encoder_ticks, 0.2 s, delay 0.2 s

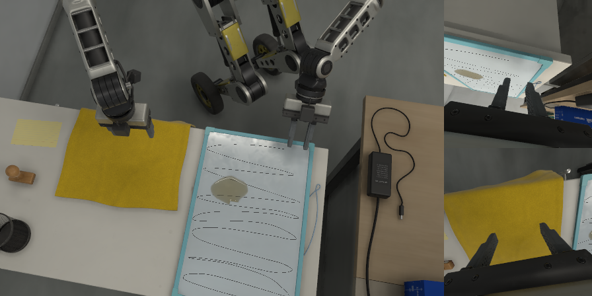R joints 38 113 -57 95 -72 72 -155, 258 -590 103, 0 1 -100, 64 77 0, 80. L joints 87 -18 -107 59 -117 40 -131, 510 -257 57, 48 -49 -73, 72 69 0, 30. Torso joints 283. Camera 708 -628 1017, -29 20 -94, 58 82 -1
2477,3337,1400,3134,1227,2873,280,80,3033,1843,831,2716,719,2506,556,30,283

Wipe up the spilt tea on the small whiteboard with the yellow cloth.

2455,3281,1337,3034,1225,2810,264,80,2982,1827,799,2672,682,2465,568,30,283
